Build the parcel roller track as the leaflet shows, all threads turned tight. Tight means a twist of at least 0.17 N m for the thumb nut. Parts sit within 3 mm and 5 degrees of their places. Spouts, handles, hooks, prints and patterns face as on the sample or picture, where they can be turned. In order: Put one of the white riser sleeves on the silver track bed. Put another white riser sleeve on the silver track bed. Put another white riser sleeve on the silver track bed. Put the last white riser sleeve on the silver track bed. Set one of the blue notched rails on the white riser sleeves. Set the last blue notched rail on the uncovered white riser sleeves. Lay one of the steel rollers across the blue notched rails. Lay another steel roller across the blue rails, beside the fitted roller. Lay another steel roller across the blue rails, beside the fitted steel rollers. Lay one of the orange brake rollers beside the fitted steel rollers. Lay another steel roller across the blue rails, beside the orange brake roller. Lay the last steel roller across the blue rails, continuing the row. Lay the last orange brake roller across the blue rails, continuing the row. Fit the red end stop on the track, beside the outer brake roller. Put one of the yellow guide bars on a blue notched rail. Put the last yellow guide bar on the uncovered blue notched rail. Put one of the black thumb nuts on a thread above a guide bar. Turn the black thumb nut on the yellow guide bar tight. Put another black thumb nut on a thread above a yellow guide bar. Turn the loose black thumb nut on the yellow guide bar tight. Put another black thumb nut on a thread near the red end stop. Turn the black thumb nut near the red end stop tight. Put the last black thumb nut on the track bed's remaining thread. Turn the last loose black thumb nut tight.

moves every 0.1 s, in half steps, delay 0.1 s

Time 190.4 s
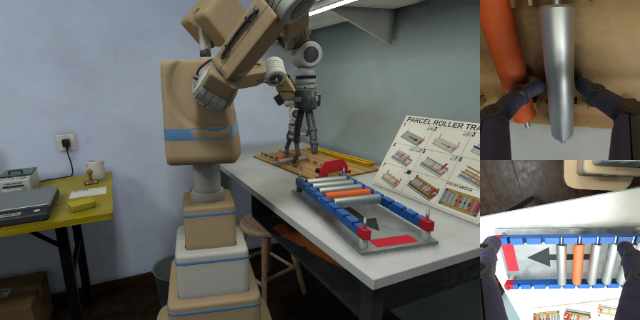C514 R544543474500600500485500599126t500426646i500574647e523457425 L561597643494599515540516410032t500525646i500476646e534492600

Lt500496500i500504500
Lt500496500
Lt500494498i500509497
Lt500487495i500520493
Lt500481492i500528488
L498494500
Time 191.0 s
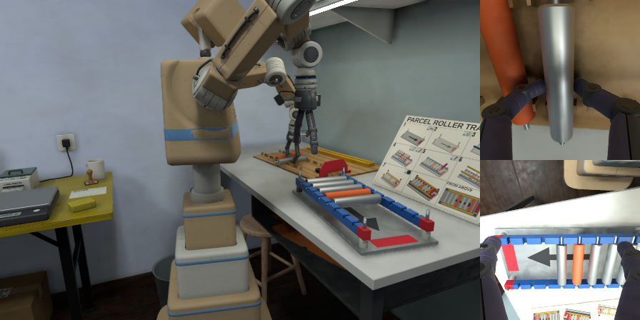C514 R544543474500600500485500599126t500426646i500574647e523457425 L561597643494599515540516410026t500521646i500478646e534492600

L498484500t500481493i500528488
L498470500
L496450500
L498430500500498500500
L498422498498488500500
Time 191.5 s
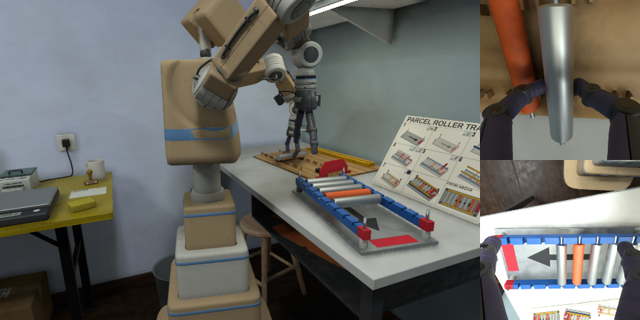C514 R544543474500600500485500599126t500426646i500574647e523457425 L561589643494599515540516410025t500521646i500479646e534488599

L500428496498478500500
L501442494498470500500
L503456494498466498500
L501470494498464498500
L501476494498464500500e499496512
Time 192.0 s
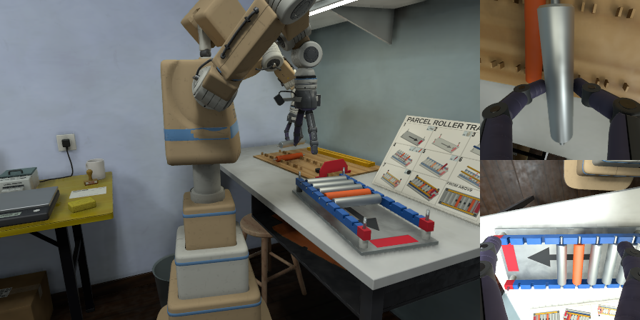C514 R544543474500600500485500599126t500426646i500574647e523457425 L562574642492599511561514422025t500521646i500479646e530477599

L503484494498466500500e503506510
L503488494500464498500e503506510
L501490494500464498500e503506510
L499490494498466498500e503506512
L501492494498466498500
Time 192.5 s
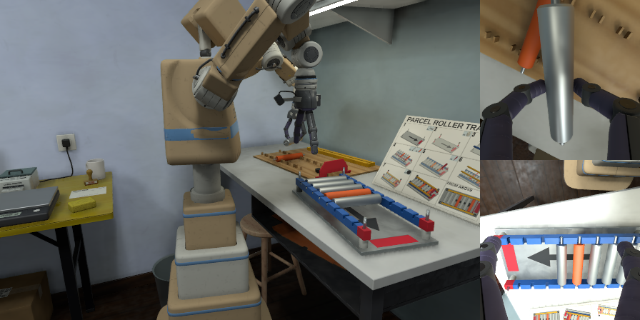C514 R544543474500600500485500599126t500426646i500574647e523457425 L563571640489599507584513447025t500521646i500479646e530476601

L501496494498464498500
L501496494500466498500e503508510
L500496496500470498500
L500496496500482498500
hold
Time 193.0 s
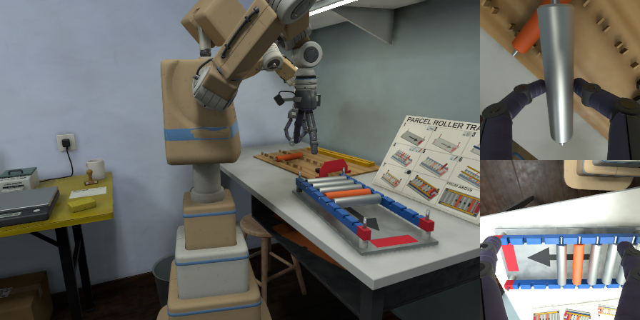C514 R544543474500600500485500599126t500426646i500574647e524457425 L564571638489599503596511474025t500520646i500479646e530477603

hold
hold
B500500498
B500499492
B499497483
B499495474
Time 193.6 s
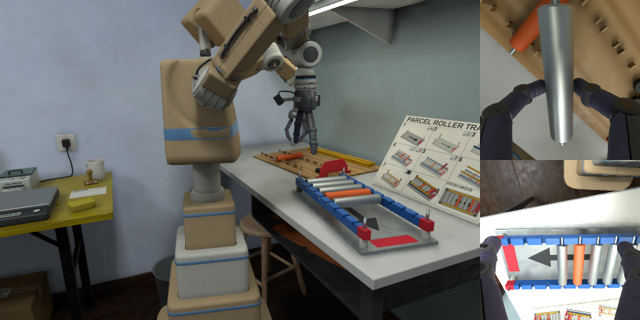C514 R543543473500600500486500599126t500426646i500574647e522457424 L565571637490599503596511474025t500520646i500479646e531476603

B498494466
B498492457
B498491449
B497490443
B496489436
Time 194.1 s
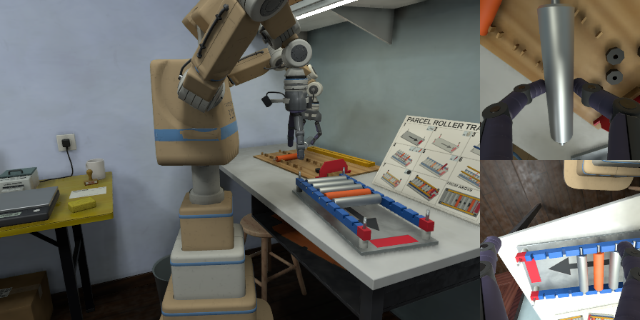C514 R533543459500600500500500600126t500426646i500574647e506457413 L578571619490599505591511461025t500520646i500479646e539476589

B496488431
B496487427
B496487423
B496486419
B496486417
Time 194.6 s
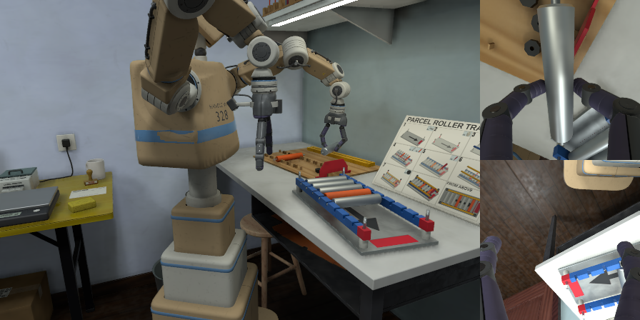C514 R510543438500600500526500597126t500426646i500574647e472457400 L595571580492599507578511438025t500520646i500479646e550476562

B495486418
B495486419
B495485418
B496486421
L498498502 B496487424
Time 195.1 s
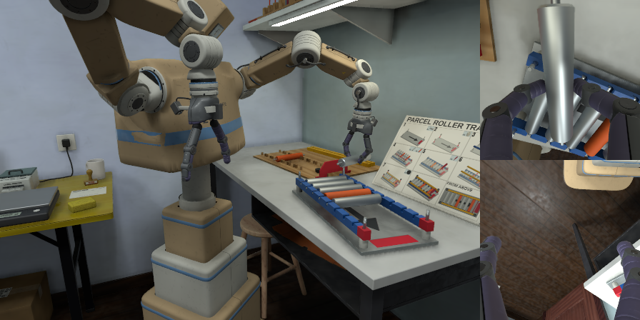C514 R478543421500600500554500584126t500426646i500574647e430457397 L601570531494599509555511417025t500520646i500479646e553476527

B496488430
B496488434
B497490441
B498491447
B498492456
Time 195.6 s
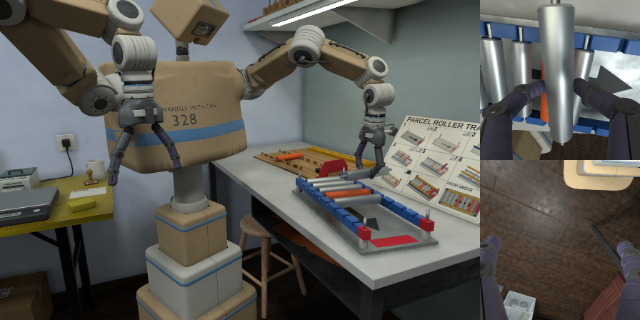C514 R447543415500600500574500567126t500426646i500574647e395457405 L595571489497599511532511406025t500520646i500479646e547476498

B498494464
B498495471
B499497480
B500498489
hold
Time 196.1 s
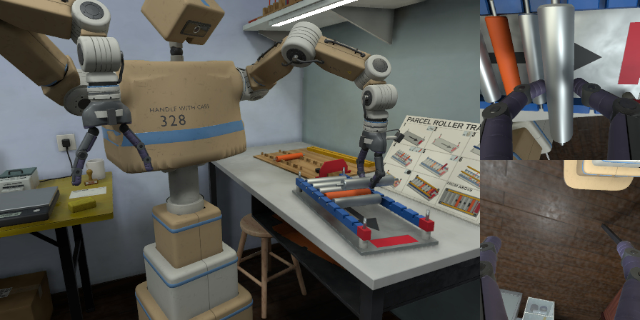C514 R432543416500600500582500557126t500426646i500574647e379457412 L588571470498599511520511403025t500520646i500479646e542476485

hold
hold
hold
hold
hold
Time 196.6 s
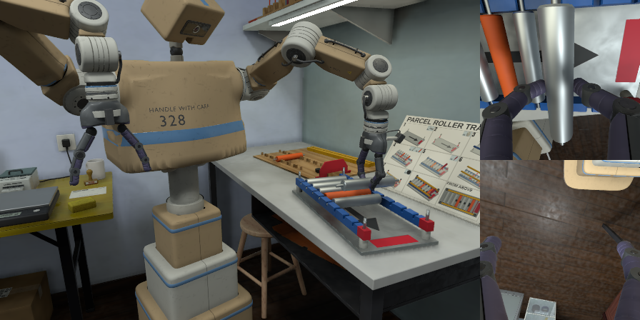C514 R431543416500600500582500557126t500426646i500574647e378457412 L588571469498599511519511402025t500520646i500479646e542476484

L500506504
L501518508
L501528510500498498500
L499534510
L499534506
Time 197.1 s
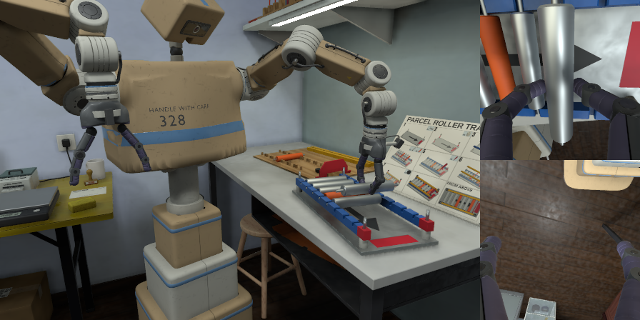C514 R431543415500600500582500557126t500426646i500574647e378457412 L588576470499599511520511403025t500520646i500479646e542479483

L498532504
L500534504e505536491
L498532504
L498526502
L498518500
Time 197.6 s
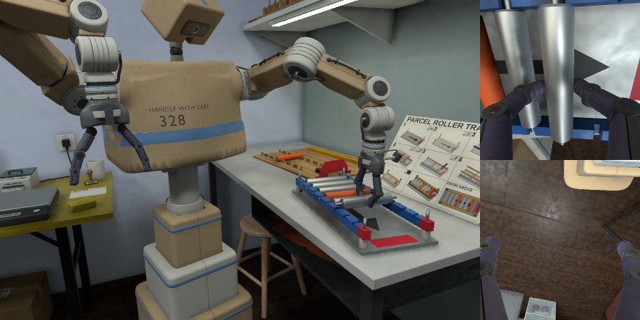C514 R431543415500600500582500557126t500426646i500574647e378457412 L588586471499599511520511403025t500520646i500479646e543487481

L498512502
L498512502t500486495i500522492
L500508502t500495499i500508498
L500504502t500501500i500499500
Lt500503500i500497500
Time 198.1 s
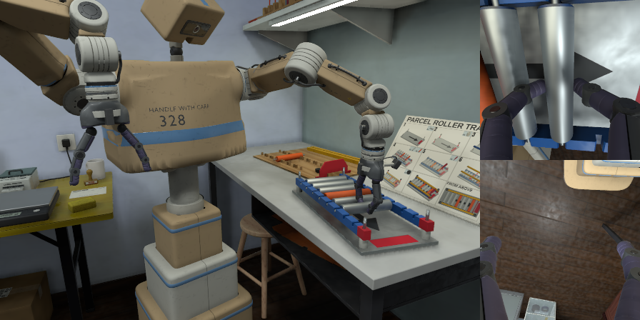C514 R431543415500600500582500557126t500426646i500574647e378457412 L588590471499599511520511403027t500521646i500478646e544490481

Lt500504500i500496500
Li500497500
hold
L498498504i500497500
L498486504
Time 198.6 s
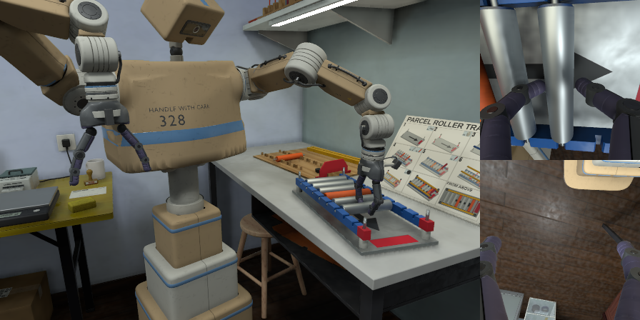C514 R431543415500600500582500557126t500426646i500574647e378457412 L588590471499599511520511403032t500525646i500476646e544490481

L500472504i500496500
L502452504498506500500i500498501
L507438507498516500500t500502500i500498501
L513442509498526500500t500503500
L515454511496532500500
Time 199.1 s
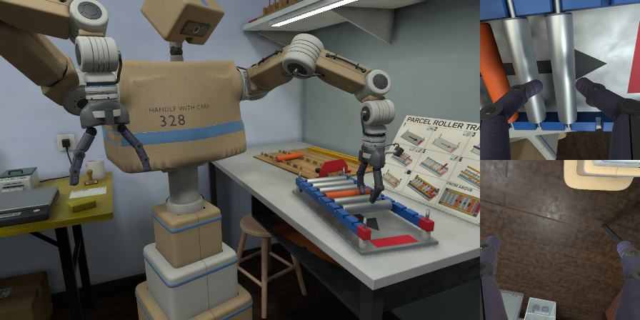C514 R431543415500600500582500557126t500426646i500574647e378457412 L589579472500600510512510401037t500526646i500473647e542484482

L517466513496534500500
L517474513496536500500
L519484514496536500500
L519488514494536503500
L517492515494536503500
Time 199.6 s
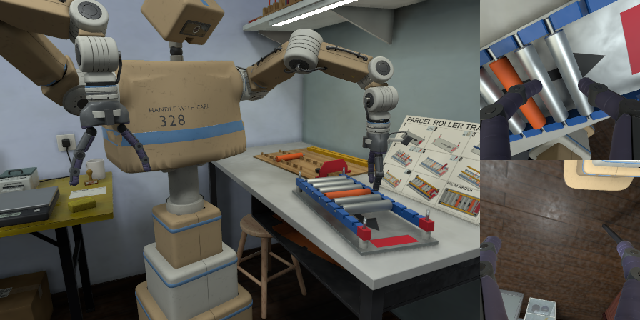C514 R431543415500600500582500557126t500426646i500574647e378457412 L594572474502600506480506402040t500528646i500472647e542481483

L519494512496536502500
L517496513496536502500
L517496513496536502500
L517498513496534502500
L515498511496528502500
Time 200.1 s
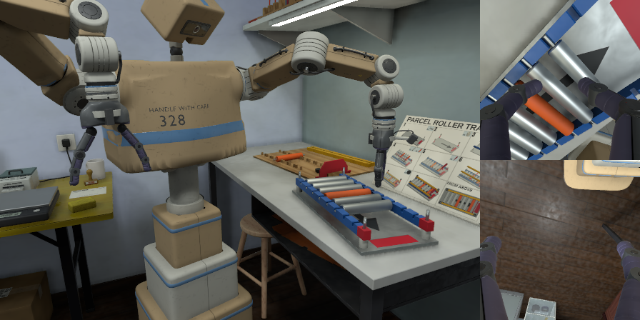C514 R431543415500600500582500557126t500426646i500574647e378457412 L599571477501600501448502415040t500528646i500472647e548483485

L507498507498516500500
hold
hold
hold
hold
hold
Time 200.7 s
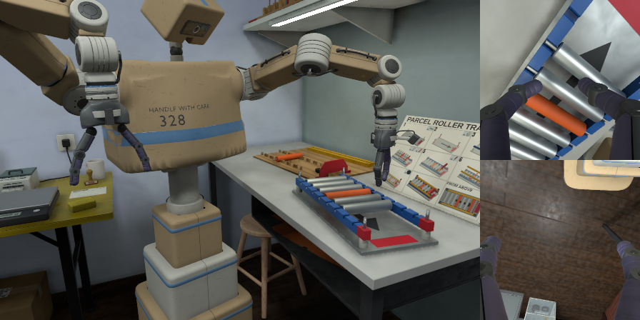C514 R431543415500600500582500557126t500426646i500574647e378457412 L601572478500600500440500420040t500528646i500472647e550484486

B500500502
B500502508
B500504516
B500505525
L502498504 B500507535
B501508543
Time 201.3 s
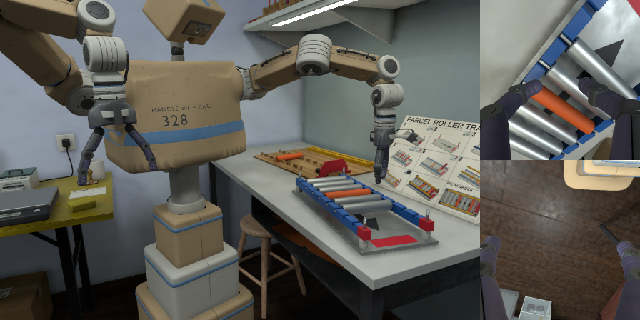C514 R436543415500600500580500560126t500426646i500574647e384457409 L603571485501600500443500418040t500528646i500472647e552483492

B501510550
B500512557
B500513563
B500514569
B500515575
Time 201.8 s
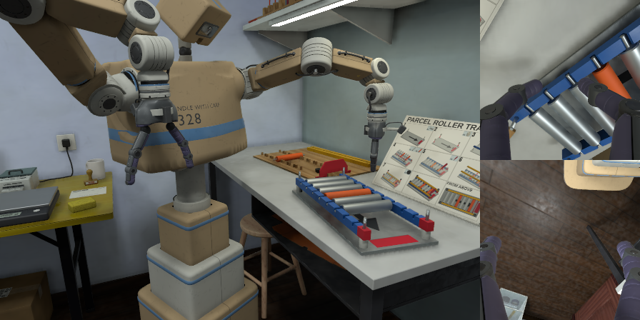C514 R460543418500600500567500575126t500426646i500574647e409457402 L610571519500600500460500408040t500528646i500472647e558483515

B500516579
B500516581
B500517582
B500517583
B500517582
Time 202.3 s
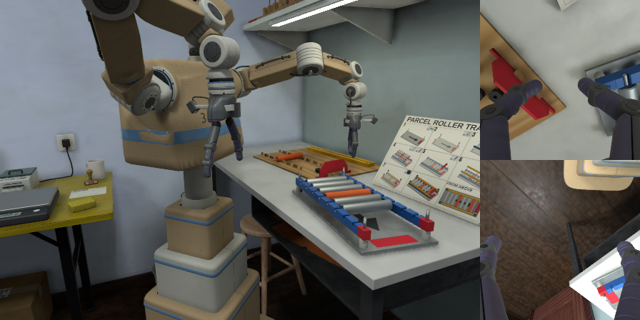C514 R493543430500600500542500591126t500426646i500574647e449457400 L607571571500600500489500401040t500528646i500472647e559483552

B500516581
B500516578
B500515577
B500514571
B500514567
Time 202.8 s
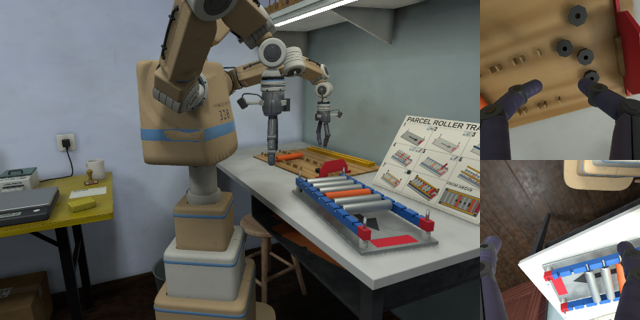C514 R522543452500600500513500599126t500426646i500574647e489457410 L589571620500600500519500402040t500528646i500472647e549483588

B500513561
B500511555
B501509546
B501508539
B500506530
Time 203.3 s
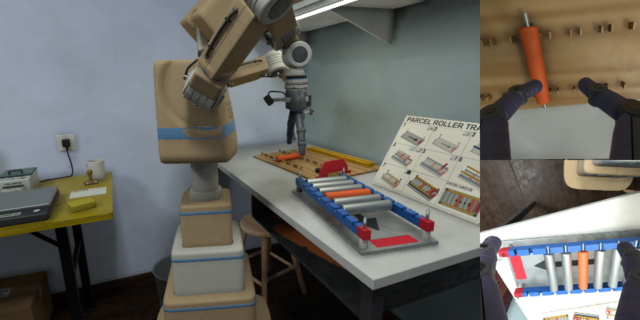C514 R538543473500600500491500600126t500426646i500574647e515457425 L567571652500600500540500408040t500528646i500472647e534483611

B500504522
B500503514
hold
hold
hold
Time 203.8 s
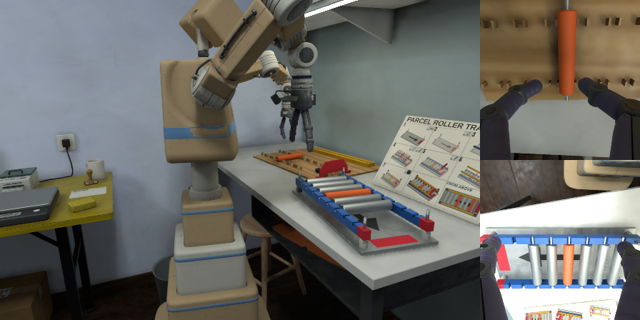C514 R542543481500600500484500599126t500426646i500574647e523457431 L558571661500600500546500411040t500528646i500472647e529483618

hold
hold
L500506498
L502516496
L505528493500502500500
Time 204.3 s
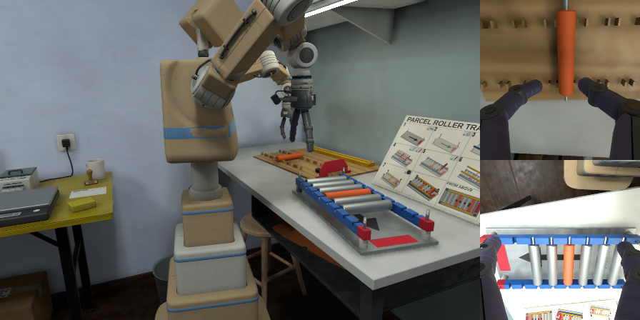C514 R542543481500600500484500599126t500426646i500574647e523457431 L559572661500600500546500411040t500528646i500472647e529484618

L507536491
L505530493500502500500
L501520494
L500510498
hold
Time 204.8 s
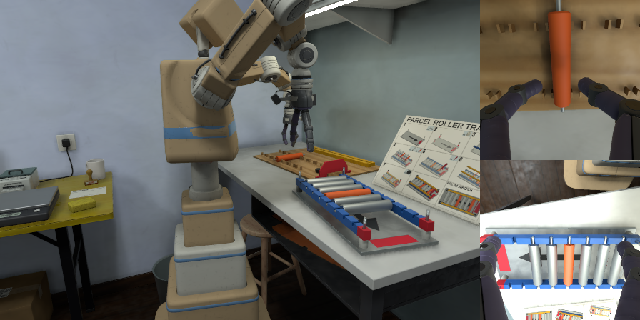C514 R542543481500600500484500599126t500426646i500574647e523457431 L560580659500600500545500411040t500528646i500472647e530489619

hold
L498498498
hold
hold
L496508500
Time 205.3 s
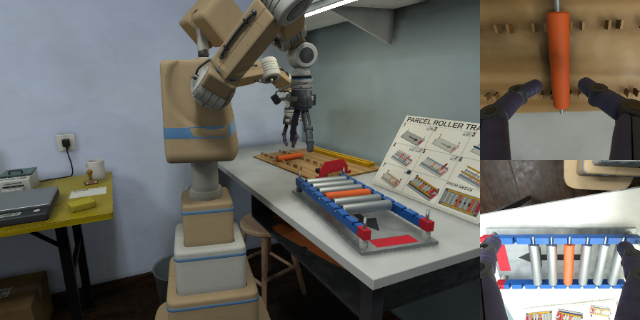C514 R542543481500600500484500599126t500426646i500574647e523457431 L561581659500600500545500411040t500528646i500472647e530490618

L494520501500502498500
L496534500
L496544498
L496546498
L498542498
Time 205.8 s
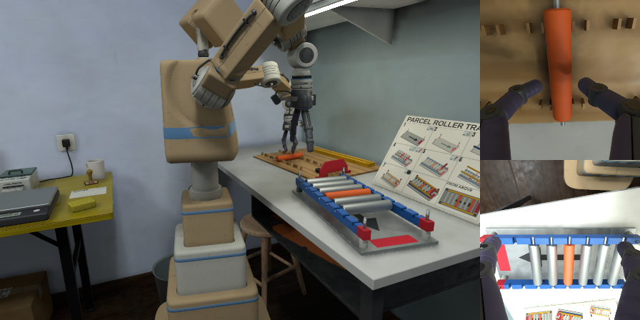C514 R542543481500600500484500599126t500426646i500574647e523457431 L560590659500600500544500410040t500528646i500472647e531495619

L498530500
L498520500t500495500i500506500
L496512498
L496508500t500495500i500506500
L498502500t500495500i500506500
